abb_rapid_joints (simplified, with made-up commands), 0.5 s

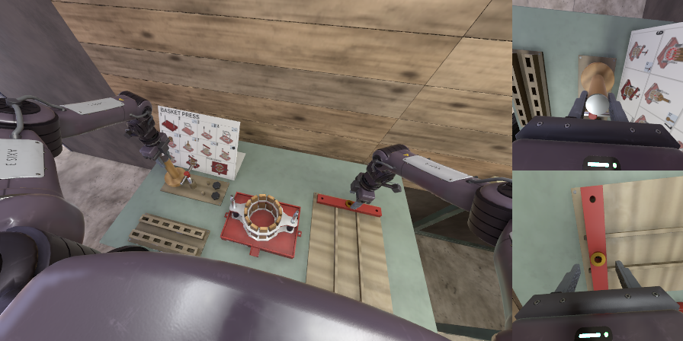R joints 75 29 -115 50 -57 9 27, 577 -293 85, 0 0 -100, -100 0 0, 66. L joints 88 58 -122 58 -61 16 5, 504 530 170, 0 0 -100, 100 0 0, 38. Torso joints 861. Base. Camera 128 20 797, 56 15 -82, 26 -97 0
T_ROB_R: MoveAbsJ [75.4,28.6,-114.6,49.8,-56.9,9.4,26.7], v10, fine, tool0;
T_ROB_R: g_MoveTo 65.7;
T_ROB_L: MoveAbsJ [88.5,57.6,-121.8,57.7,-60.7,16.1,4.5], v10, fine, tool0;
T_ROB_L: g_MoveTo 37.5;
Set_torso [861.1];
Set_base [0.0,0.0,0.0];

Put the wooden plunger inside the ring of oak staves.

T_ROB_R: MoveAbsJ [75.6,28.6,-115.0,50.0,-56.7,9.6,27.0], v10, fine, tool0;
T_ROB_L: MoveAbsJ [106.6,62.7,-123.8,68.4,-74.9,13.9,5.3], v300, fine, tool0;
T_ROB_L: g_MoveTo 0.0;
Set_torso [860.1];
